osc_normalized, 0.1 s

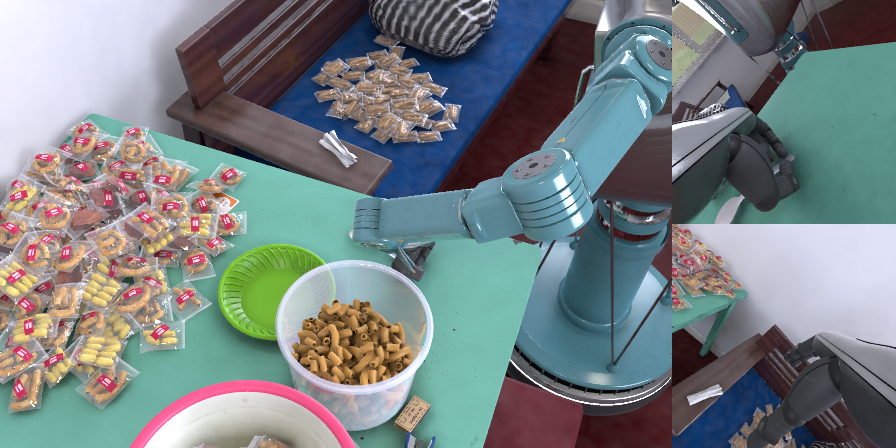R 567 25 280, 0 0 -100, 100 0 0, 96, tips 15 -12 123, 21 106 124, 4 106 125. L 352 437 -3, 1 3 -100, 30 95 4, 0, tips 17 -36 106, 19 -57 107, 6 -43 74. Camera 160 1269 1085, 25 -61 -75, -93 -38 1

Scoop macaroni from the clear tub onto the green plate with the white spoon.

[0.000, 0.000, 0.000, 0.000, 0.000, 0.000, -1.00, 0.000, 0.000, 0.000, 0.000, 0.000, 0.000, 0.000, 0.000, 0.000, -0.002, -0.001, 0.035, 0.000, 0.000, 0.000, 0.99, 0.000, 0.000, 0.000, 0.000, 0.000, 0.000, 0.000, 0.000, 0.000]
